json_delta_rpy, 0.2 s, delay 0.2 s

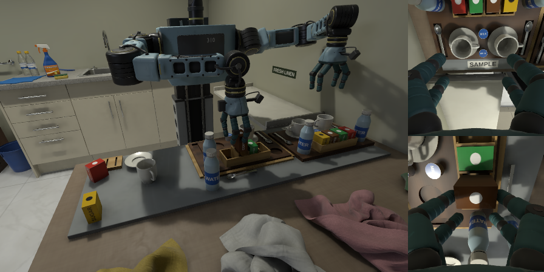R 448 0 117, 0 2 -100, 100 -1 0, 46, tips 18 -31 131, 19 31 131, -19 27 131, -19 -27 131. L 390 398 222, 0 0 -100, -5 -100 0, 79, tips 19 48 131, 19 -47 132, -19 -48 131, -19 48 131. Base. Camera 984 -259 420, -86 25 -45, 30 95 -4

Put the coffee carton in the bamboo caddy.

{"right": {"position": {"x": 0.2, "y": -0.3, "z": -8.6}, "grip": 0.28, "index": {"index_x": 0.0, "index_y": 1.1, "index_z": 0.5}, "middle": {"middle_x": 0.0, "middle_y": 2.2, "middle_z": 0.0}, "ring": {"ring_x": 0.0, "ring_y": -1.4, "ring_z": -0.1}}}
